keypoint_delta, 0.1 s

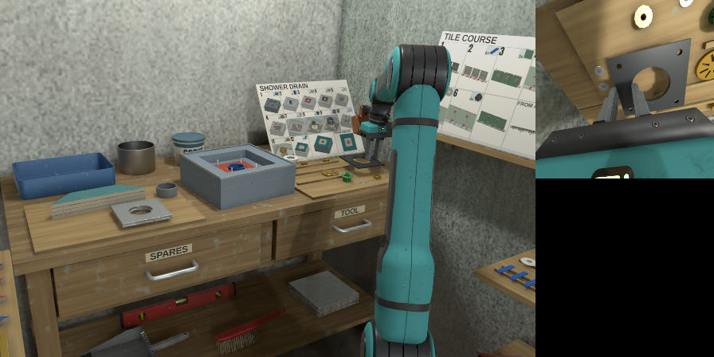R 377 461 1551, -4 100 6, -89 -1 -45, 24. Camera 517, 1 34 94, 100 -3 0

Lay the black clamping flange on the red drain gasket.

R475457490491499495508499503
